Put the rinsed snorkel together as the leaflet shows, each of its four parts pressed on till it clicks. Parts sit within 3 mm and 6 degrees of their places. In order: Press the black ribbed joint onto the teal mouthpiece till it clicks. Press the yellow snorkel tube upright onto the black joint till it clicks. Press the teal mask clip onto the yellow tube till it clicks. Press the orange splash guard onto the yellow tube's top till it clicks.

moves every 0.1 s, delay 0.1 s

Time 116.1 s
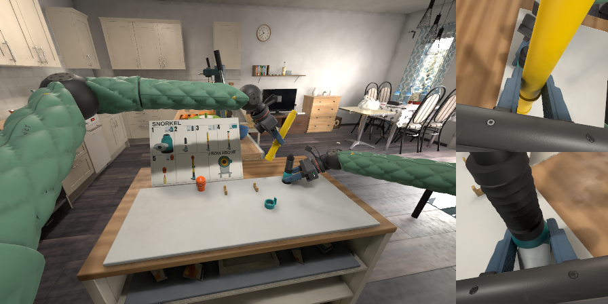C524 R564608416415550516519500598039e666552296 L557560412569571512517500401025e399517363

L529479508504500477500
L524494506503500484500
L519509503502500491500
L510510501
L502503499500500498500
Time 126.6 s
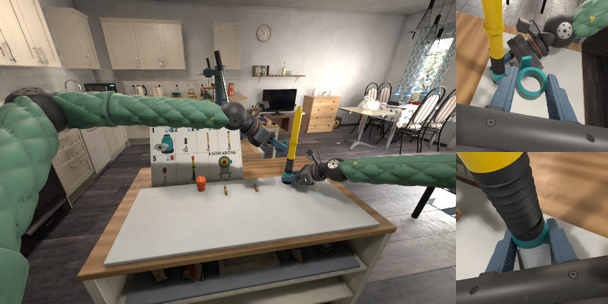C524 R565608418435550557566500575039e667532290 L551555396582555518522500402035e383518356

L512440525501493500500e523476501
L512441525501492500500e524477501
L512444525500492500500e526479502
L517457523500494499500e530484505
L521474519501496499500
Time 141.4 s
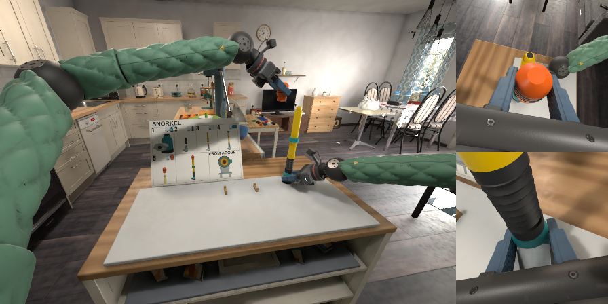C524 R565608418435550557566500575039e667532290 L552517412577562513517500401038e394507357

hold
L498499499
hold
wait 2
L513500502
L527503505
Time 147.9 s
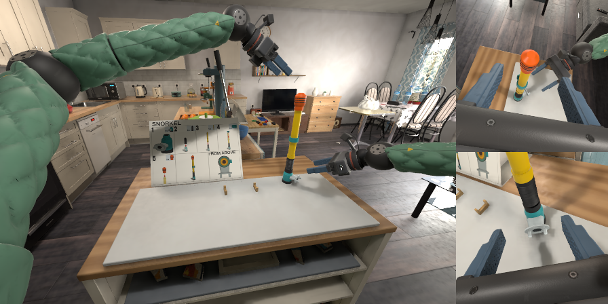C524 R583587402435550557566500575074e679523264 L549501412578561514517500401072e395502355

R498497498 L497498498
hold
hold
hold
hold
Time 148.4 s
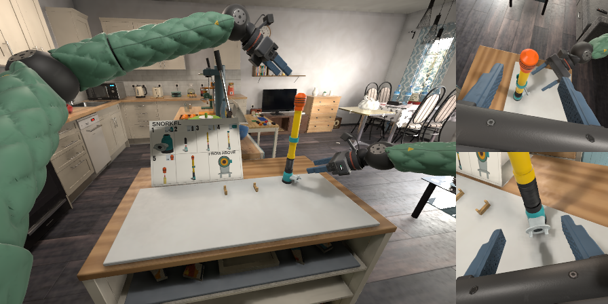C524 R583586401435550557566500575074e679522263 L548501412578562514517500401072e394502355

R499498499
hold
hold
hold
hold
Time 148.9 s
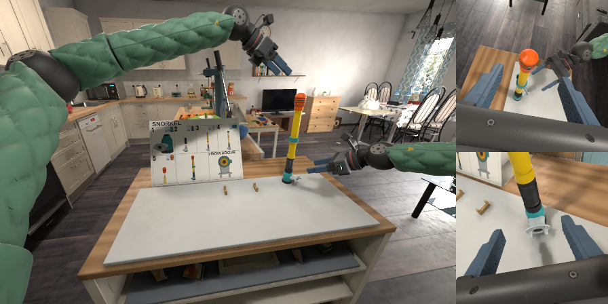C524 R583586401435550557566500575074e679522263 L548501412578562514517500401072e394502355

done
